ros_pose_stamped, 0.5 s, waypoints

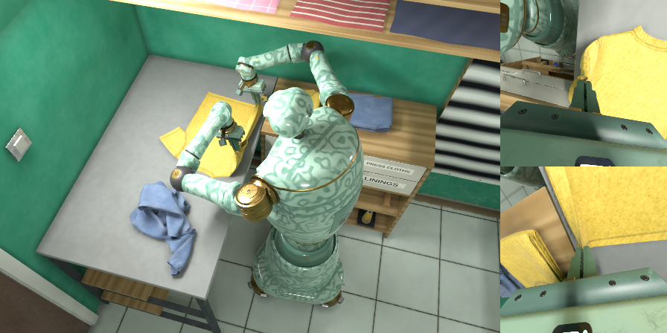R 510 -287 54, -24 -8 -97, 92 30 -25, 2. L 389 2 109, -22 -8 -97, 93 30 -23, 2. Base. Camera -314 700 1501, 36 -40 -84, -77 -64 -2
right_pose: {position: {x: 0.5102, y: -0.2873, z: 0.0544}, orientation: {x: -0.583, y: -0.803, z: 0.104, w: 0.074}}
right_gripper: {position: 0.0022}
left_pose: {position: {x: 0.3888, y: 0.0023, z: 0.1088}, orientation: {x: -0.585, y: -0.802, z: 0.097, w: 0.066}}
left_gripper: {position: 0.0020}
base: {forward: 0.0000, left: 0.0000, turn_left: 0.000}

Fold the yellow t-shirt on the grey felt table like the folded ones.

right_pose: {position: {x: 0.5344, y: -0.2788, z: 0.0504}, orientation: {x: -0.577, y: -0.796, z: 0.148, w: 0.108}}
right_gripper: {position: 0.0000}
left_pose: {position: {x: 0.4538, y: 0.0230, z: 0.1019}, orientation: {x: -0.582, y: -0.796, z: 0.135, w: 0.094}}
left_gripper: {position: 0.0000}
